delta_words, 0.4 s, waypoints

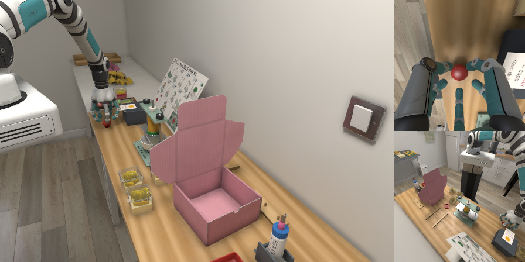R -414 553 1186, 0 100 -1, 88 0 -48, 55, tips 0 -35 146, 34 -11 146, 21 29 146, -21 29 147, -33 -11 146. Base. Camera 606, 1 46 89, 100 -3 0

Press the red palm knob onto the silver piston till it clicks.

R down 22 near 1 tipaway 0 close 1t500500500i500500500m500500500r500500500l500500500 B500500500
